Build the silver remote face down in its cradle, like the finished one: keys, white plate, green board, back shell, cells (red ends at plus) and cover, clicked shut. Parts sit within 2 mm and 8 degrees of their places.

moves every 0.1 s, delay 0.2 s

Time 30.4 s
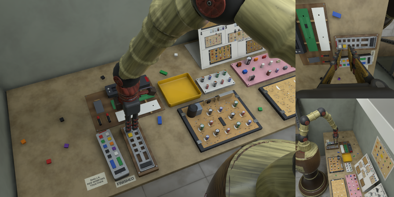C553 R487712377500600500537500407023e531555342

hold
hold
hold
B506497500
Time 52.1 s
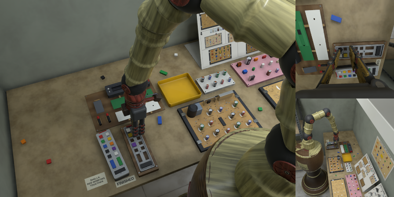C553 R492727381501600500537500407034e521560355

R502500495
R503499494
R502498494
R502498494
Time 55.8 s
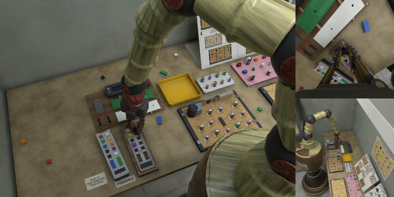C553 R491730383500600500595500468025e520563357

hold
hold
hold
hold
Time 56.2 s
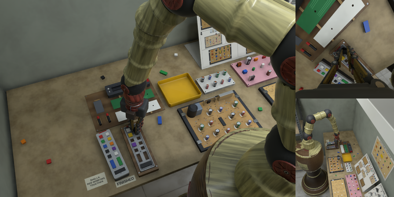C553 R491730383500600500595500468016e520563357

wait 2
R501492499
R502486498500502500500
R504482493500512501500
R506483486500522500500
R508488481500530500500
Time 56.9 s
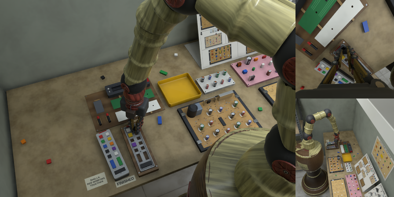C553 R491728383500600500594500467016e521561356

R509494479499535500500
R509500479499537500500
R508503480499535500500
R507509483500528500500
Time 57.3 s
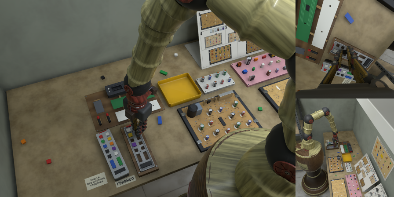C553 R494723376500600500573500432016e523556352

R505513489500519500500
R503512494500509500500
R502508498500503501500
hold
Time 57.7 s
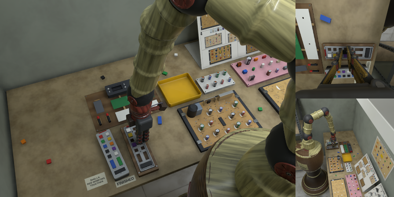C553 R497727369500600500539500408016e521558350

R501499499
R500498499500500500500
hold
hold
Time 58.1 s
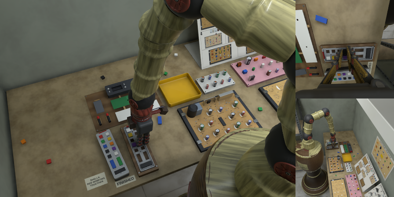C553 R497730369500600500537500407016e520560351

hold
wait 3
R501499500
R501500500
R501501499
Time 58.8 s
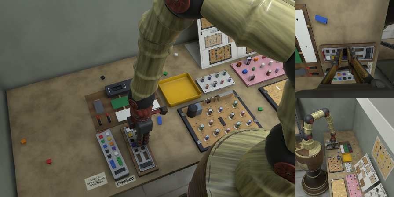C553 R497730369500600500537500407016e520560351

R501501499
R501501499
hold
hold
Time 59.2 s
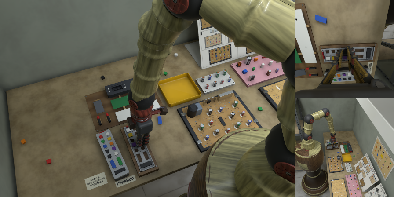C553 R497731369500600500537500407016e520560351

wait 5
R501498499500500500510
R501498499500500500507
hold
hold
hold
hold
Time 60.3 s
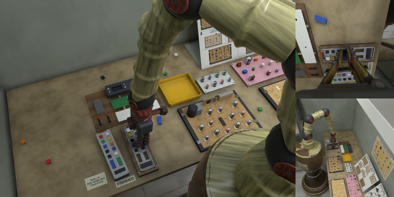C553 R497731369500600500537500407016e520560351

R501498499500500500512
R501492499
R499484499
R494473498
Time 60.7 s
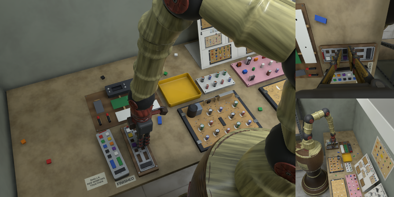C553 R497730369500600500537500407023e520560351

R485466496
R468469492
R452478488
R441489486
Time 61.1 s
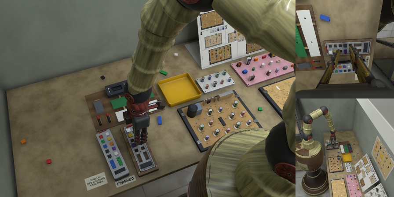C553 R493719368500600500537500407035e523553347

R438496485
R438498485
R439498485499499501500
R438498485
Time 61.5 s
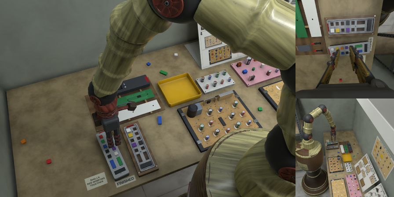C553 R468716362501600500537500407035e514553340

R438498485
R438498486
R439499486
R442501486
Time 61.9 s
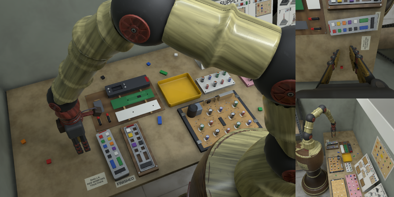C553 R441715356501600500538500407035e501560335

R447504487
R458512490
R471520494
R484524497
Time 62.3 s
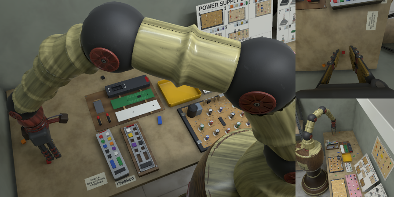C553 R417717351501600500538500407035e489571331

R493522499
R499516500
R501510500
R501503501
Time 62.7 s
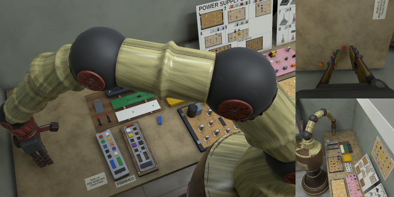C553 R410727349501600500538500407035e483582330

hold
hold
hold
hold
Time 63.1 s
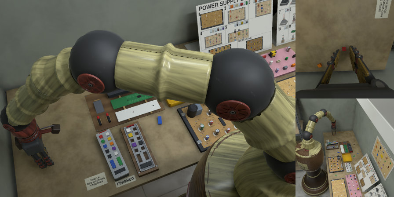C553 R410729349500600500538500407035e482584331

hold
hold
R501499501
hold
hold
R501498501
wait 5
R502502501500498500495
R503506502500497500500
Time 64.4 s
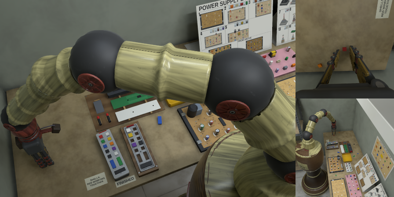C553 R410729350500600500538500407035e482584331

R503509502500497500500
R502509501
R502506500
R501503500
